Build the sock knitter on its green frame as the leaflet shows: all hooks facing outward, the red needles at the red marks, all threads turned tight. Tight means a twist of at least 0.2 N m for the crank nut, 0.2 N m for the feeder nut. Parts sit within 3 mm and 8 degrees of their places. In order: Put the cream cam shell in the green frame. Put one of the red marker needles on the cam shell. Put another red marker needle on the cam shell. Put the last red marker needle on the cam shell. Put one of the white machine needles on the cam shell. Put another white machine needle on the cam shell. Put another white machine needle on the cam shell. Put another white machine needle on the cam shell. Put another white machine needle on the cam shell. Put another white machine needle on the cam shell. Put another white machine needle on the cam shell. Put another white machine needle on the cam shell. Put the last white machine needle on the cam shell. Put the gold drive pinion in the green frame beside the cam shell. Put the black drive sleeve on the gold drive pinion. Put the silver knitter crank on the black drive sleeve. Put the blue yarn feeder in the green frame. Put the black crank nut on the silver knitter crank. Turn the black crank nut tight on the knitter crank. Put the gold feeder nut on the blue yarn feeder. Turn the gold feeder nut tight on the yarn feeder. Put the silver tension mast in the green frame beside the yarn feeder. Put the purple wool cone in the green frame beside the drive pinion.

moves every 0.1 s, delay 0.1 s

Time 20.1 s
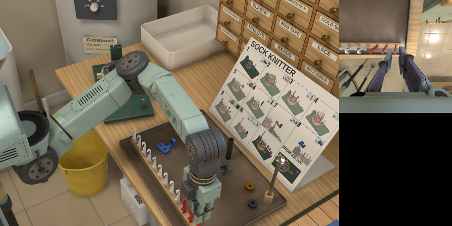C543 R521727397501600500550500414017e480678476

R499517500
R499514500
R500509500
hold
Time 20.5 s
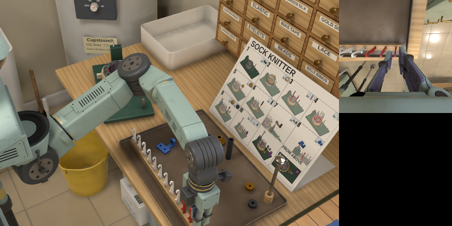C543 R521733397501600500550500414016e480680477

hold
R500500500500500501483
hold
hold
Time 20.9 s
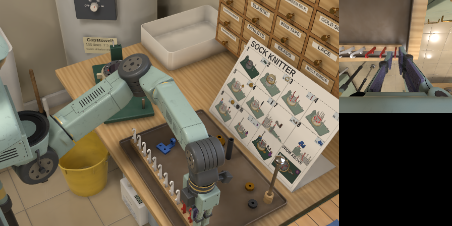C543 R521733397500600500550500414009e480680477

hold
hold
hold
hold
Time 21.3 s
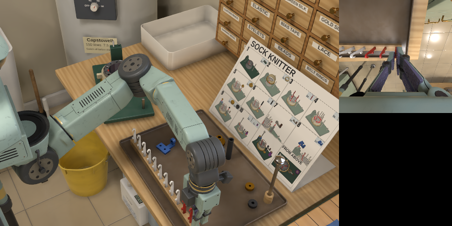C543 R521733397500600500550500414003e480680477

hold
hold
hold
R500491500
R500481501
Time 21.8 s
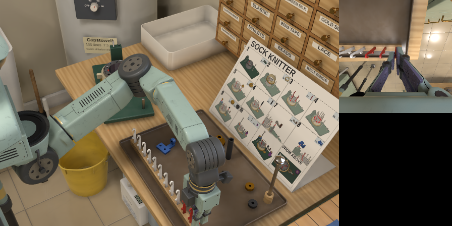C543 R521732397500600500550500414003e480680477

R498466502
R496454505
R491451514500501500500e487482505
R485455524500502500500e482486513
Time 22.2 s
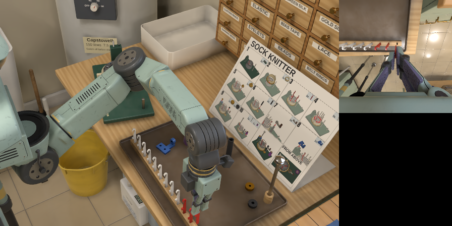C543 R519714400500600500550500413003e476672477

R478466535500502500500e475491524
R473477543501502501500e469497532
R469486550501503501500e464505538
R467494553501503501500e461512539
